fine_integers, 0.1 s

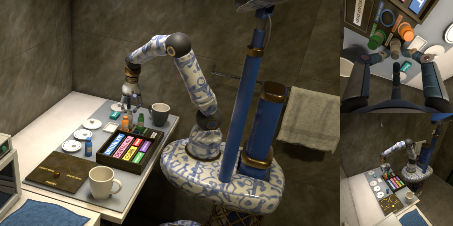R 454 -118 957, 1 -1 -100, 100 1 1, 31, tips 0 -23 147, 20 12 147, -20 12 147. Base. Camera -69 1313 1798, 19 -85 -48, -95 -28 11
45425,-11771,95692,22040,22153,-4,3071,0,-2325,14668,2046,1171,14666,-2003,1179,14671,0,0,0

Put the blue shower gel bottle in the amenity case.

46311,-8982,97670,22039,22158,-21,3600,0,-2725,14668,2346,1371,14666,-2303,1379,14671,-7,2,0
